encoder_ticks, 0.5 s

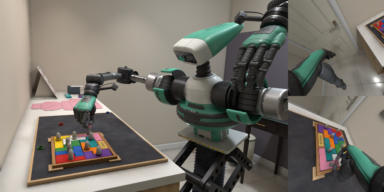R joints 131 74 -115 113 99 -52 -3, 527 -244 63, 0 0 -100, 77 64 0, 8, tips 18 30 107, 18 62 108, 7 45 65, -10 42 57, -22 41 52. L joints 109 82 -41 116 94 -108 33, 402 348 308, 0 0 -100, -100 0 0, 96, tips 15 12 123, 21 -106 124, 4 -106 125, -13 -107 122, -28 -104 102. Torso joints 157. Base. Camera 902 573 348, -63 -76 -16, -77 63 4
3544,2895,738,3334,3177,1457,2010,8,18,30,107,18,62,108,7,45,65,-10,42,57,-22,41,52,3291,2975,1586,3364,3117,818,2423,96,15,12,123,21,-106,124,4,-106,125,-13,-107,122,-28,-104,102,157,0,0,2048

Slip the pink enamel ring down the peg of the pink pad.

3511,2899,728,3339,3152,1492,2011,0,18,33,105,19,57,106,7,45,65,-10,43,57,-22,41,52,3291,2975,1586,3364,3117,818,2423,96,15,12,123,21,-106,124,4,-106,125,-13,-107,122,-28,-104,102,157,0,0,2048
